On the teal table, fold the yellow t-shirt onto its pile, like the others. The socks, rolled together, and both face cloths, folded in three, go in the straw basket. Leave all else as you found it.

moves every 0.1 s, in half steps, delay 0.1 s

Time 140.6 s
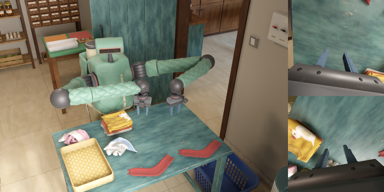C533 R499782641500600500598500481046e381717596 L552784647499600500413500450046e620738753

R529498474498538500500 L531498484500496500500
R529498474498538499500 L529498485500496500500
R527498477500538498500 L529498485500496498500e498502492
R524500473500538500500e523496503 L529500483500496498500e498502492
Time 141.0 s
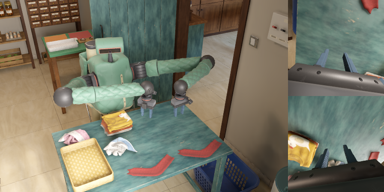C533 R505782636500600500590500456046e385714597 L559785643500600500415500447046e621739753

R525500475500536500500e528494504 L527498483500496500500e500504490
R527498477500536498500 L527498485500496500500
R527500477500536498500 L529500485500496500497
R525500475500536500500 L529502483500496500500
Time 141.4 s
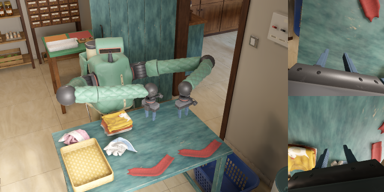C533 R511782631500600500574500433046e389712598 L566785640500600500417500445046e621739753

R525500475500538500500 L527500483500496498500
R525500477500538500500 L527500485500496498500
R525500477498538499500e530496505 L527500485
R523500478498536499500e530494505 L527502485498496500500
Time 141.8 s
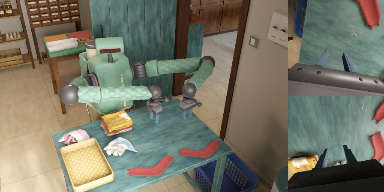C533 R518783625500600500550500414046e395711599 L573786636500600501418500443043e621740752

R523500478500536500500e532500503 L527502485
R523502478500536500500e532502503 L527502485500496500500
R525502477500538500500 L527502483500496500500
R523502478500538498500 L525502484500496498500
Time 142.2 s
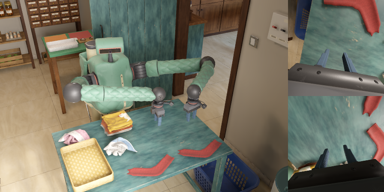C533 R524784620500600500526500403046e400709601 L579788632499600500420500440043e621741752

R521502478500536498500 L525502486500496498500e496500484
R521502478500536500500 L525502486500496498500
R521500478500536500497 L527500485500496500500
R524502480500536500500 L525502486500496500500
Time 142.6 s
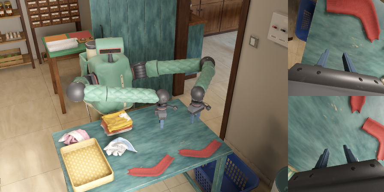C533 R528785616500600501503501400046e403708601 L584788630500600500421500438043e620741751

R523502478498536500500 L527504483500496500497
R521502478498536500500e536500505 L525504484
R521502478500538498500e534500506 L525502484500496500500
R520502481500536498500 L523502486500496498500
